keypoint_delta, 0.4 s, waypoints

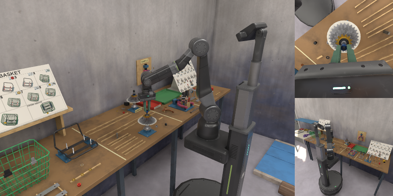R -10 632 1342, 0 100 -1, -92 0 -38, 16. Base. Camera 812, 0 38 93, 100 1 0

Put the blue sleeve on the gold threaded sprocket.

R500510499492500498506500505 B500500500
